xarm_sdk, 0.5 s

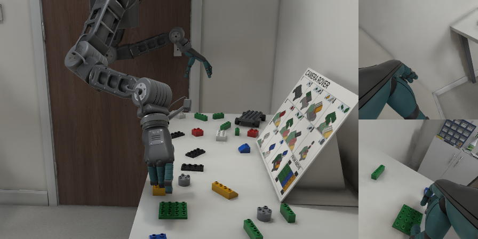R 188 -843 55, 16 1 -99, -4 -100 -1, 28, tips 16 17 107, 16 77 108, 6 44 74, -10 40 66. L 361 232 120, 1 0 -100, -100 0 -1, 96, tips 15 12 123, 21 -106 124, 4 -106 125, -13 -107 122. Base. Camera 158 -1616 449, 6 96 -29, 100 -6 1
right.set_servo_cartesian([187.9, -843.0, 54.9, -179.2, -9.3, -2.7])
right.set_gripper_position(244)
right.move_thumb(15.8, 17.5, 106.7)
right.move_index(16.0, 76.6, 107.6)
right.move_middle(6.1, 43.5, 74.3)
right.move_ring(-10.1, 40.4, 65.7)
left.set_servo_cartesian([360.7, 231.7, 120.3, -179.6, 0.2, -89.8])
left.set_gripper_position(850)
left.move_thumb(15.0, 12.0, 123.1)
left.move_index(21.1, -105.7, 124.2)
left.move_middle(4.0, -106.2, 125.3)
left.move_ring(-12.6, -106.9, 121.5)
base.move(0.0, 0.0, 0.0)

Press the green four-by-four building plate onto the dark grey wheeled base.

right.set_servo_cartesian([194.5, -853.3, 22.6, -179.4, -9.2, -2.6])
right.set_gripper_position(336)
right.move_thumb(14.8, 10.4, 113.6)
right.move_index(15.0, 83.7, 115.6)
right.move_middle(6.1, 43.5, 74.8)
right.move_ring(-10.5, 40.4, 65.9)
left.set_servo_cartesian([360.9, 232.0, 120.5, -179.6, 0.2, -89.8])
base.move(-0.2, 0.0, 0.0)
